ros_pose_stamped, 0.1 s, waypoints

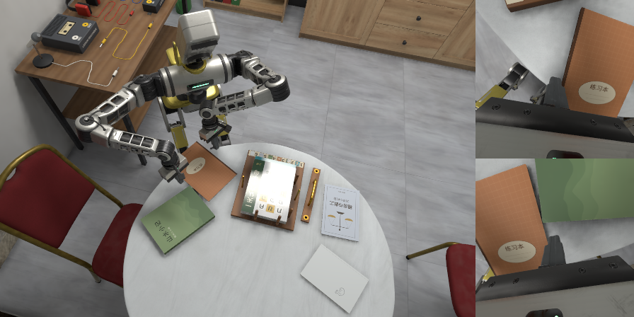R 415 -201 43, 13 12 -98, 45 -89 -5, 0. L 307 -4 44, 25 7 -96, 45 -89 6, 0. Base. Camera 1066 -255 1269, -47 22 -86, 37 93 4
right_pose: {position: {x: 0.4146, y: -0.2008, z: 0.0428}, orientation: {x: -0.970, y: -0.226, z: -0.077, w: 0.045}}
right_gripper: {position: 0.0000}
left_pose: {position: {x: 0.3074, y: -0.0039, z: 0.0437}, orientation: {x: -0.963, y: -0.233, z: -0.133, w: 0.003}}
left_gripper: {position: 0.0000}
base: {forward: 0.0000, left: 0.0000, turn_left: 0.000}

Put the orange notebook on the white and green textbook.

right_pose: {position: {x: 0.4118, y: -0.1942, z: 0.0228}, orientation: {x: -0.970, y: -0.226, z: -0.077, w: 0.045}}
left_pose: {position: {x: 0.3121, y: -0.0057, z: 0.0238}, orientation: {x: -0.963, y: -0.233, z: -0.133, w: 0.003}}
